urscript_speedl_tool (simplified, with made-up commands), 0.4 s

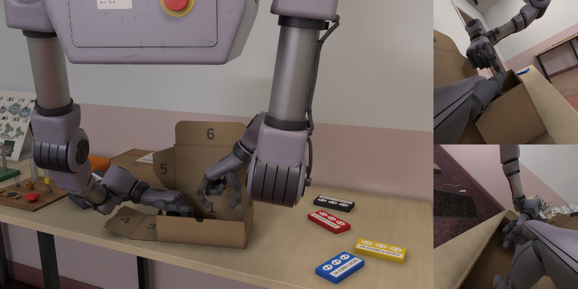R 4 437 994, 0 100 0, -98 0 20, 31, tips 15 15 118, 23 77 118, 5 44 73, -11 40 65, -27 37 59. L -101 520 1023, 45 85 -26, -87 49 8, 0, tips 56 -103 74, 22 -62 125, 5 -58 125, -12 -56 118, -31 -63 110. Base. Camera 533, 0 27 96, 100 1 0

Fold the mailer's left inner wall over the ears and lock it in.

right: speedl(in_tool([0.000, 0.009, 0.068, 0.00, 0.00, 0.00]), a=5)
right: rq_move(151)
right: set_thumb([0.000, -0.017, -0.004])
right: set_index([0.000, 0.014, 0.000])
right: set_middle([0.000, -0.001, 0.003])
right: set_ring([0.000, 0.000, 0.004])
right: set_little([0.000, 0.001, 0.003])
left: speedl(in_tool([0.000, 0.000, 0.000, 0.00, 0.00, 0.00]), a=5)
left: rq_move(255)
left: set_thumb([0.000, 0.000, 0.000])
left: set_index([0.000, 0.000, 0.000])
left: set_middle([0.000, 0.000, 0.000])
left: set_ring([0.000, 0.000, 0.000])
left: set_little([0.000, 0.000, 0.000])
set_base([0.000, 0.000, 0.000])
